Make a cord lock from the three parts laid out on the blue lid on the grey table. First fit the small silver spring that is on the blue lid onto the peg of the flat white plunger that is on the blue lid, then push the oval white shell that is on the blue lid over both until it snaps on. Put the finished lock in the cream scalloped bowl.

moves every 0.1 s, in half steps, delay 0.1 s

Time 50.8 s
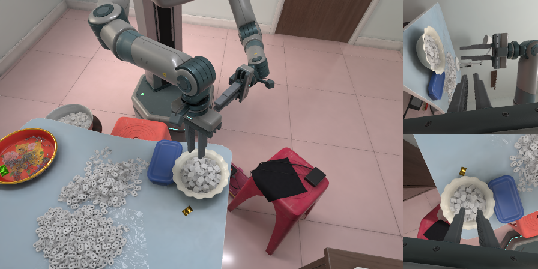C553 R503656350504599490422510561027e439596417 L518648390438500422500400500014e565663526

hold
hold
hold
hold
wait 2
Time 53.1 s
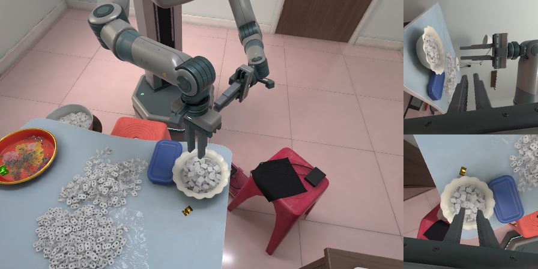C553 R503656350504599490422510561027e439596417 L518648390438500422500400500014e565663526

hold
hold
hold
hold
hold
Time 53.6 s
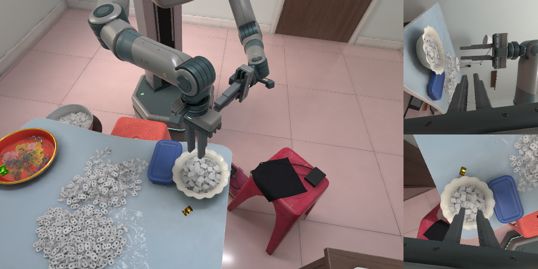C553 R503656350504599490422510561027e439596417 L518648390438500422500400500014e565663526

hold
hold
hold
hold
hold
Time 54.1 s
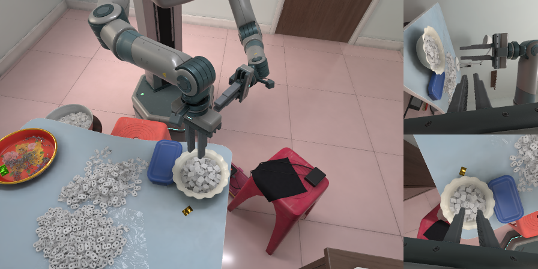C553 R503656350504599490422510561027e439596417 L518648390438500422500400500014e565663526

hold
hold
hold
hold
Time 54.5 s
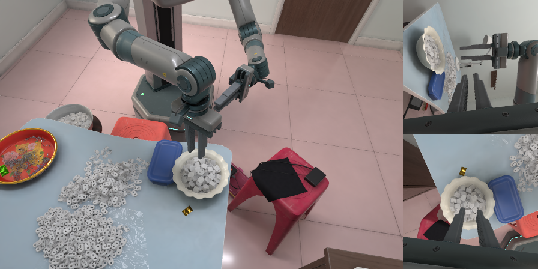C553 R503656350504599490422510561027e439596417 L518648390438500422500400500014e565663526

hold
hold
hold
hold
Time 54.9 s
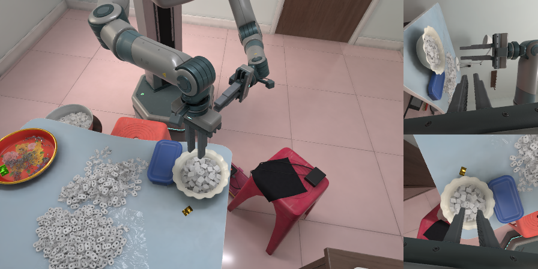C553 R503656350504599490422510561027e439596417 L518648390438500422500400500014e565663526

hold
hold
hold
hold
